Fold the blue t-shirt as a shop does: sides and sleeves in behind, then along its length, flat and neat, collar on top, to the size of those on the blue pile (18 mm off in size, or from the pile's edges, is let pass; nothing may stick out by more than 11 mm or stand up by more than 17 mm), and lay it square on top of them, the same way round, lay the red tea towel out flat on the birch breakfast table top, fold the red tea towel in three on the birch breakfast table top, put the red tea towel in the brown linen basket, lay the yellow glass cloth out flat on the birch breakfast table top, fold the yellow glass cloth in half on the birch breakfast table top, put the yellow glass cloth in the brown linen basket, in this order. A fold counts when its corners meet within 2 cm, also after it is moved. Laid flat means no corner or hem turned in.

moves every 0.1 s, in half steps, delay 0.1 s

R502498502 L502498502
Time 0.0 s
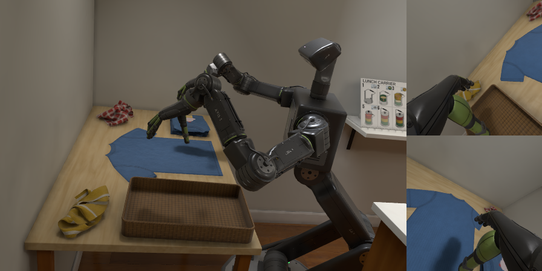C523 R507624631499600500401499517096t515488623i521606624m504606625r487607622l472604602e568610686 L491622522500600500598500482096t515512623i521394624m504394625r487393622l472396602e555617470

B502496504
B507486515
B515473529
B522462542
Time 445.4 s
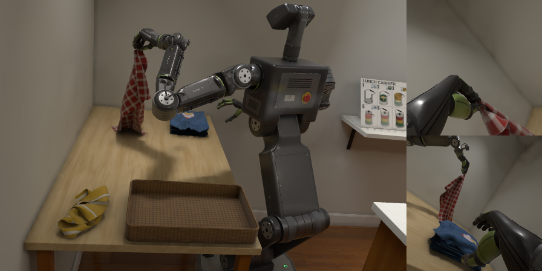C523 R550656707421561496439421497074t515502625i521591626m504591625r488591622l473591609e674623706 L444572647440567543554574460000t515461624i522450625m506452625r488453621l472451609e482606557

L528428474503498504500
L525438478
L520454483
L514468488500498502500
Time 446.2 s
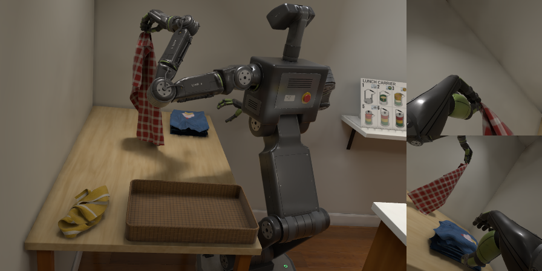C523 R550656707421561496439421497074t515502625i521591626m504591625r488591622l473591609e674623706 L451554640437565543553576462000t515461624i522450625m506452625r488453621l472451609e478597560

L504496499
hold
hold
hold
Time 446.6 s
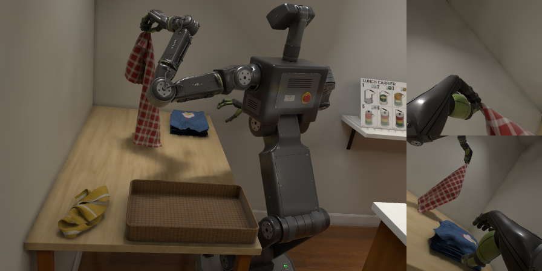C523 R550656707421561496439421497074t515502625i521591626m504591625r488591622l473591609e674623706 L451554640437565543553576462000t515461624i522450625m506452625r488453621l472451609e478597560

hold
hold
hold
hold
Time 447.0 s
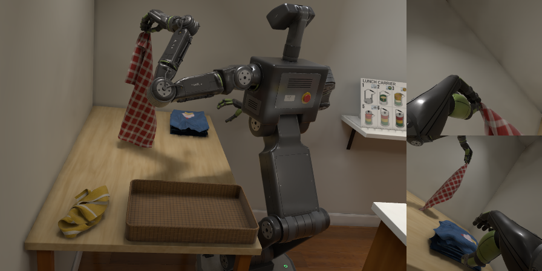C523 R550656707421561496439421497074t515502625i521591626m504591625r488591622l473591609e674623706 L451554640437565543553576462000t515461624i522450625m506452625r488453621l472451609e478597560

hold
hold
hold
hold
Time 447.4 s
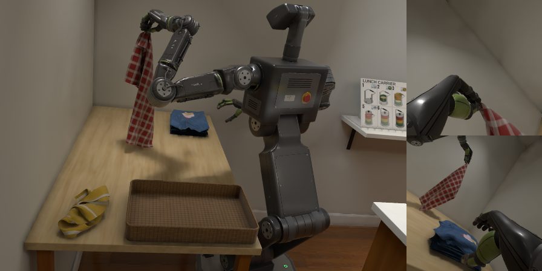C523 R550656707421561496439421497074t515502625i521591626m504591625r488591622l473591609e674623706 L451554640437565543553576462000t515461624i522450625m506452625r488453621l472451609e478597560

hold
hold
hold
hold
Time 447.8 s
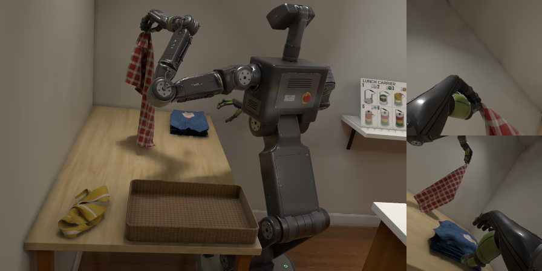C523 R550656707421561496439421497074t515502625i521591626m504591625r488591622l473591609e674623706 L451554640437565543553576462000t515461624i522450625m506452625r488453621l472451609e478597560

hold
hold
hold
hold
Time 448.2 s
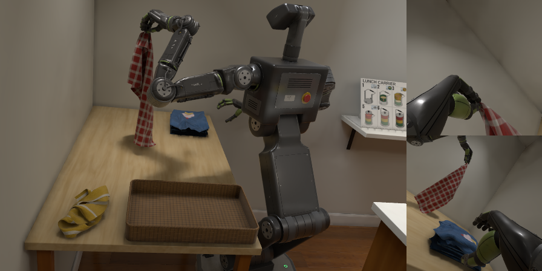C523 R550656707421561496439421497074t515502625i521591626m504591625r488591622l473591609e674623706 L451554640437565543553576462000t515461624i522450625m506452625r488453621l472451609e478597560

hold
hold
hold
hold
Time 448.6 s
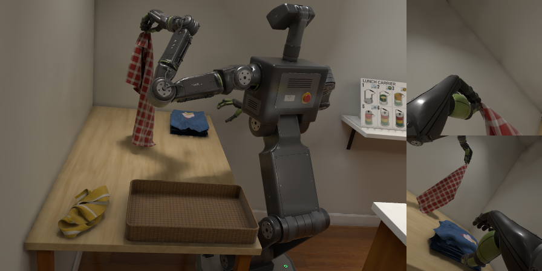C523 R550656707421561496439421497074t515502625i521591626m504591625r488591622l473591609e674623706 L451554640437565543553576462000t515461624i522450625m506452625r488453621l472451609e478597560

hold
hold
hold
hold
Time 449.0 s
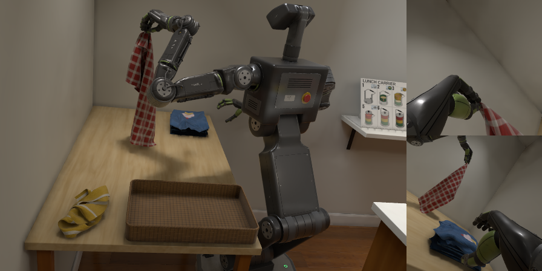C523 R550656707421561496439421497074t515502625i521591626m504591625r488591622l473591609e674623706 L451554640437565543553576462000t515461624i522450625m506452625r488453621l472451609e478597560

hold
hold
hold
hold
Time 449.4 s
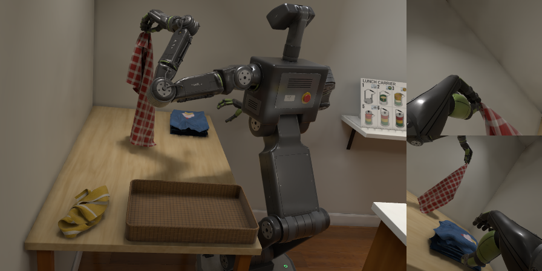C523 R550656707421561496439421497074t515502625i521591626m504591625r488591622l473591609e674623706 L451554640437565543553576462000t515461624i522450625m506452625r488453621l472451609e478597560

hold
hold
hold
hold
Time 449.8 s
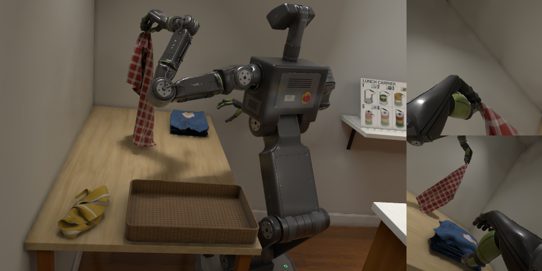C523 R550656707421561496439421497074t515502625i521591626m504591625r488591622l473591609e674623706 L451554640437565543553576462000t515461624i522450625m506452625r488453621l472451609e478597560

hold
hold
hold
hold
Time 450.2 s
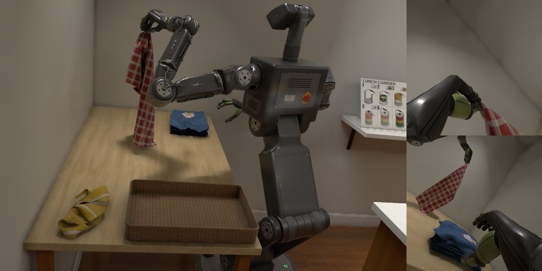C523 R550656707421561496439421497074t515502625i521591626m504591625r488591622l473591609e674623706 L451554640437565543553576462000t515461624i522450625m506452625r488453621l472451609e478597560

hold
hold
hold
hold
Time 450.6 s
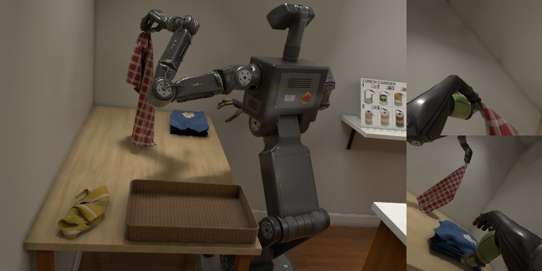C523 R550656707421561496439421497074t515502625i521591626m504591625r488591622l473591609e674623706 L451554640437565543553576462000t515461624i522450625m506452625r488453621l472451609e478597560

hold
hold
hold
hold
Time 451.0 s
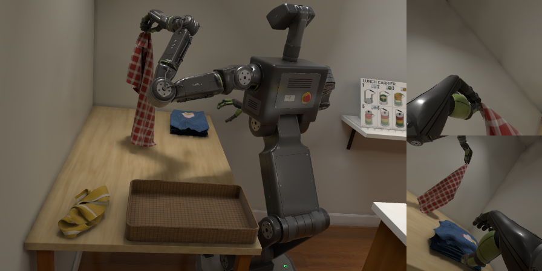C523 R550656707421561496439421497074t515502625i521591626m504591625r488591622l473591609e674623706 L451554640437565543553576462000t515461624i522450625m506452625r488453621l472451609e478597560

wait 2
R516484502500504500500t500503500i500495500m500494500r500494500l500495501
R533466505500510498500t500509500i500489500m500488500r500488500l500489501
R550450513501516496500i500489500m500488500r500488500
R563442515501518496500t500509500i500495500m500495500r500495500
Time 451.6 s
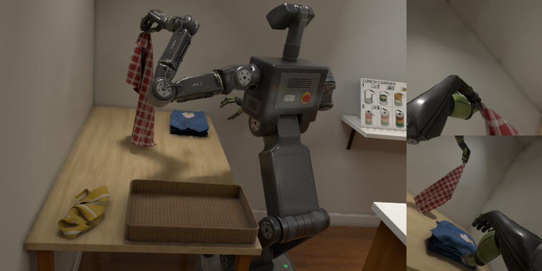C523 R553653707422562499438422499066t515505625i521586626m504586625r488586622l473585610e678622704 L451554640437565543553576462000t515461624i522450625m506452625r488453621l472451609e478597560

R570440520499520496500t500507500i500496500m500497500r500497500l500501499
R570444524499520496500t500505499i500495499m500497499l500501499
R573448528499520496500t500501500i500497500m500498500
R573454530499520496500t500508499i500495500m500497500
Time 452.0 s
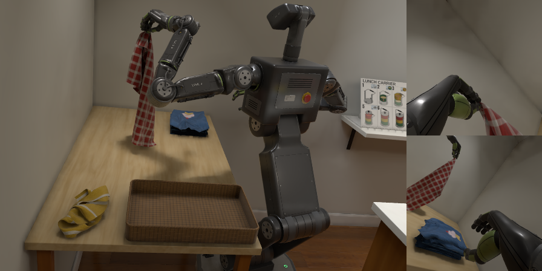C523 R569640713425565511436424509047t515516625i521577625m504578625r488579622l473580609e693621694 L451554640437565543553576462000t515461624i522450625m506452625r488453621l472451609e478597560

R565460529500518498500t499500500i500501500m500501500
R554468526500516500500
R542478522500512500500t500497500m500501500
R529486516500508498500
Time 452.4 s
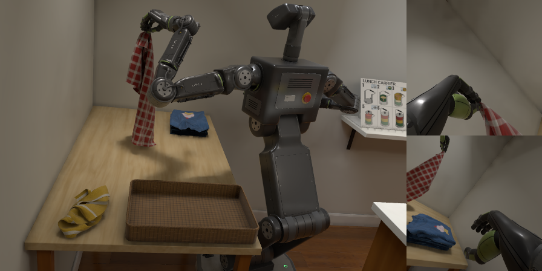C523 R582633719428566520436425518046t515517624i521577625m504578625r488578622l473581609e704616685 L451554640437565543553576462000t515461624i522450625m506452625r488453621l472451609e478597560

R516492510
hold
hold
R500498500
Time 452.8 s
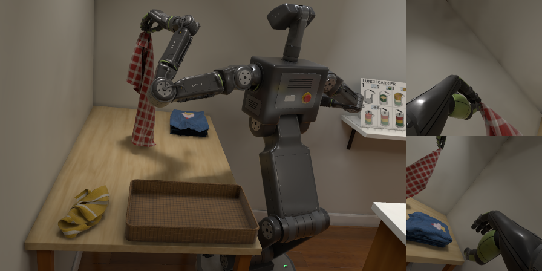C523 R585631721429567522436426520047t515516624i521578625m504578625r488578622l473581609e707614683 L451554640437565543553576462000t515461624i522450625m506452625r488453621l472451609e478597560

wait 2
R502498500498500502500
R500496498494500503500
R499494496487502506500
R499490496479502509500
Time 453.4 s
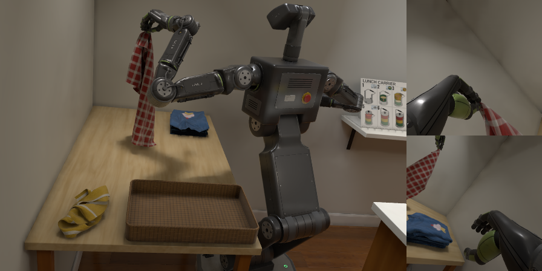C523 R585631720428567521437425521047t515516624i521578625m504578625r488578622l473581609e707614684 L451554640437565543553576462000t515461624i522450625m506452625r488453621l472451609e478597560

R501486496471502512500
R499482496464502515500
R499478494456502519500
R499474496450502519500
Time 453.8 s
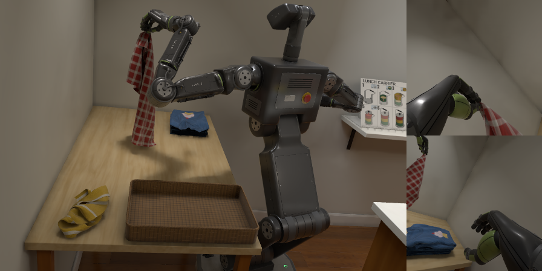C523 R584628719423563508444426537047t515516624i521578625m504578625r488578622l473581609e707614683 L451554640437565543553576462000t515461624i522450625m506452625r488453621l472451609e478597560

R502468498445502522500
R502464502439504527500
R503462504432504530500
R505458507426504531500
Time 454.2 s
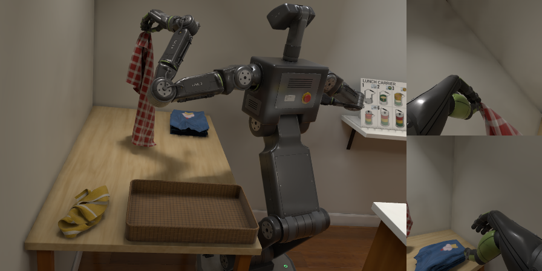C523 R584621718413548487456439566047t515516624i521578625m504578625r488578622l473581609e708612684 L451554640437565543553576462000t515461624i522450625m506452625r488453621l472451609e478597560

R508454515420504534500
R511452523417504539500
R515452530413506541500e502498498
R517454536407506542500e501504496
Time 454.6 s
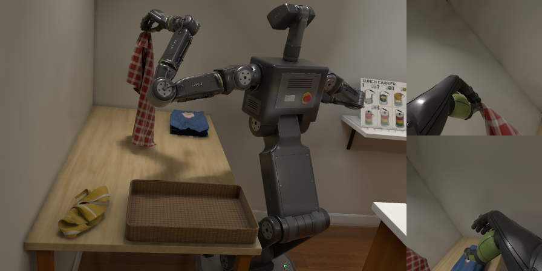C523 R585612719406517472468472590047t515516624i521578625m504578625r488578622l473581609e708609685 L451554640437565543553576462000t515461624i522450625m506452625r488453621l472451609e478597560

R523458543403504545500e502498498
R528462551402506549500
R530470556400508551500
R533482560399508553500
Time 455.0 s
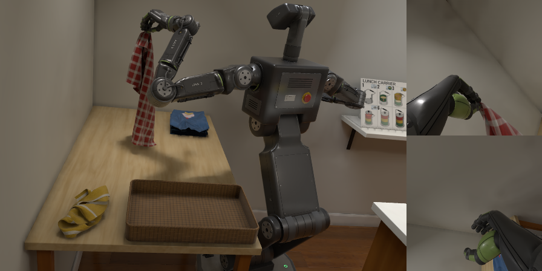C523 R589601728407468480471527592047t515516624i521578625m504578625r488578622l473581609e709609684 L451554640437565543553576462000t515461624i522450625m506452625r488453621l472451609e478597560

R537490561399508555500
R539502559397508556500
R539512559395510558500
R538522553398512560500
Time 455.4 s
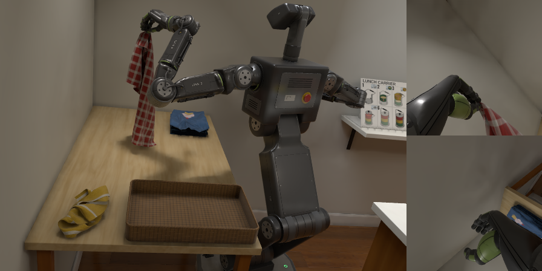C523 R598596744432434531451573547047t515516624i521578625m504578625r488578622l473581609e709608684 L451554640437565543553576462000t515461624i522450625m506452625r488453621l472451609e478597560

R535532547400514559500e503484506
R534540537400514559500e505482503
R531546530402516559500
R527550518404518559500
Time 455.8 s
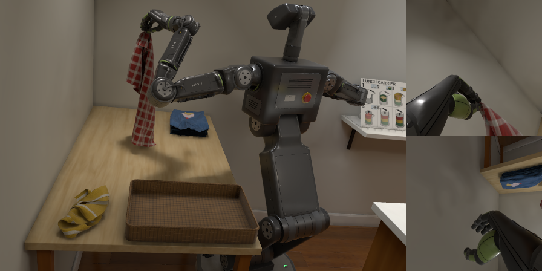C523 R606604757463454581421561499047t515516624i521578625m504578625r488578622l473581609e710605685 L451554640437565543553576462000t515461624i522450625m506452625r488453621l472451609e478597560

R524550509407520556500
R520552499411522554500
R518550495415524551500
R517548489418524546500e504484501
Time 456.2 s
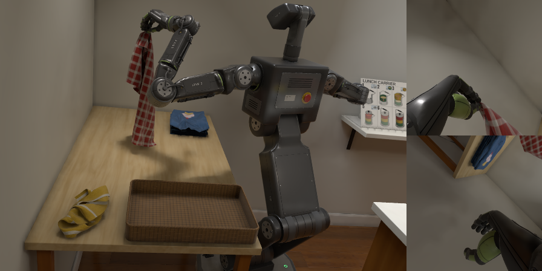C523 R612617760485509598403516484047t515516624i521578625m504578625r488578622l473581609e711604684 L451554640437565543553576462000t515461624i522450625m506452625r488453621l472451609e478597560

R514542484422524544500e506480501
R511538480427526541500e504484501
R507530479433526538500
R504526475436524534500
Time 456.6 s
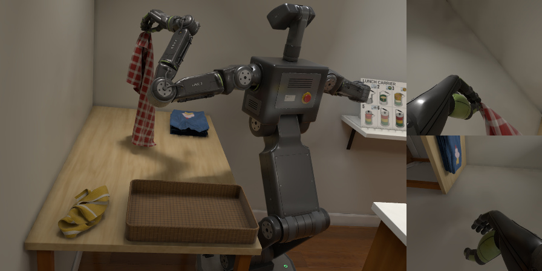C523 R615628756490559580403478504047t515516624i521578625m504578625r488578622l473581609e712601684 L451554640437565543553576462000t515461624i522450625m506452625r488453621l472451609e478597560

R502520475442522531500
R502514475448522528500
R501510478453520525500
R499508480460518520500
